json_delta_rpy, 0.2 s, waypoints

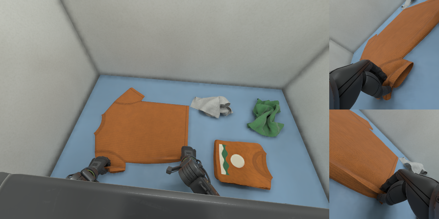R 312 -65 814, 1 0 -100, 100 -1 1, 3, tips 13 29 105, 18 44 106, 3 46 105, -11 40 103, -23 43 92. L 228 285 814, 0 0 -100, -100 1 0, 9, tips 12 -26 105, 17 -48 105, 3 -48 105, -11 -41 103, -23 -42 92. Base. Head 6 57. Camera 118 7 1527, 54 5 -84, 10 -100 0

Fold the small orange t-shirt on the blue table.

{"right": {"position": {"x": -0.9, "y": -0.4, "z": -2.9}, "rotation": {"roll": -0.1, "pitch": 0.3, "yaw": 0.0}, "grip": 0.00, "thumb": {"thumb_x": -1.0, "thumb_y": 4.0, "thumb_z": -1.0}, "index": {"index_x": -0.1, "index_y": -6.0, "index_z": -1.7}, "middle": {"middle_x": 0.0, "middle_y": -6.0, "middle_z": 0.0}, "ring": {"ring_x": 0.1, "ring_y": -1.6, "ring_z": -0.9}, "little": {"little_x": 0.5, "little_y": -2.5, "little_z": -0.1}}, "left": {"position": {"x": -0.3, "y": 0.5, "z": -2.2}, "rotation": {"roll": 0.0, "pitch": -0.1, "yaw": 0.0}, "grip": 0.00, "thumb": {"thumb_x": 0.0, "thumb_y": -6.0, "thumb_z": 0.0}, "index": {"index_x": 0.0, "index_y": 5.0, "index_z": 0.0}, "middle": {"middle_x": 0.0, "middle_y": 5.0, "middle_z": 0.0}, "ring": {"ring_x": 0.1, "ring_y": 2.7, "ring_z": -0.2}, "little": {"little_x": 0.6, "little_y": 2.5, "little_z": -0.2}}, "base": {"forward": -0.1, "left": 0.1, "turn_left": 0.0}}
